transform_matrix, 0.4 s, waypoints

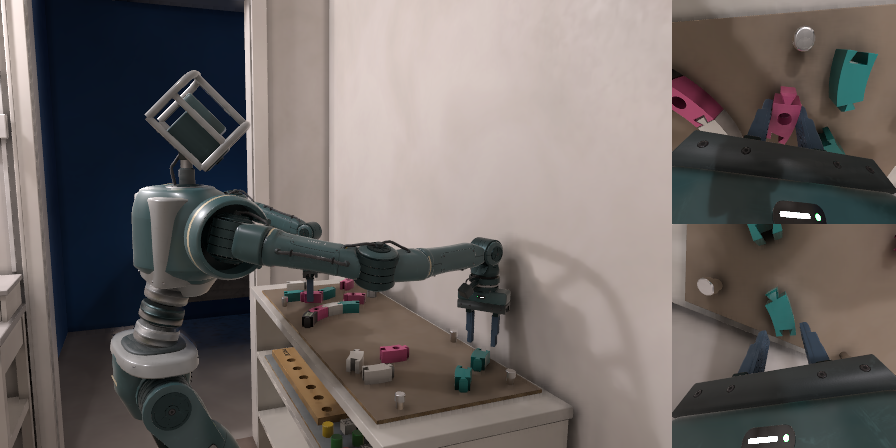R 571 -463 71, 0 0 -100, -44 90 0, 44. L 463 155 42, 0 0 -100, 49 87 0, 32. Base. Camera -369 -1279 512, 54 83 -14, 84 -54 0
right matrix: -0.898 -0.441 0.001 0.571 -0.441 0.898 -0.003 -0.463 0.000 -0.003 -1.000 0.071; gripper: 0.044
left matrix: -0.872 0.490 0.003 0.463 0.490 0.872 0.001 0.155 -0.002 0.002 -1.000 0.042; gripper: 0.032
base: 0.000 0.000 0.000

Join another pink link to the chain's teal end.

right matrix: -0.898 -0.441 0.001 0.571 -0.441 0.898 -0.002 -0.463 0.000 -0.003 -1.000 0.071
left matrix: -0.859 0.512 0.003 0.478 0.512 0.859 0.001 0.136 -0.003 0.002 -1.000 0.087; gripper: 0.022
